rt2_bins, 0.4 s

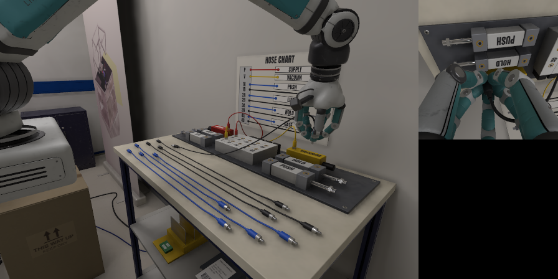R 691 -282 160, 24 15 -96, 80 53 28, 6, tips 0 -16 144, 11 -4 146, 5 7 145, -5 7 144, -11 -3 146. Base. Camera 130 -552 324, 59 75 -30, 79 -62 -1

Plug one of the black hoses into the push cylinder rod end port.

0 130 128 107 129 127 125 231 128 128 128 128 128 128 128 128 128 128 128 128 128 128 128 128 128 128
